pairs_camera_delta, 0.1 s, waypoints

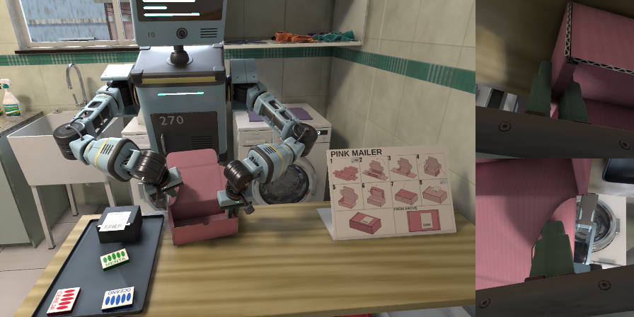R -222 118 1038, 12 46 88, -93 37 -7, 0. L -21 203 1075, -11 73 67, -95 13 -29, 9. Base. Camera 1440, -2 -91 -40

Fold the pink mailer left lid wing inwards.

R: position x=+9 y=-4 z=+48 rotation rx=+0.6 ry=-5.1 rz=+5.0 | L: position x=+0 y=+2 z=+2 rotation rx=+0.1 ry=-0.2 rz=-1.0 grip=-9
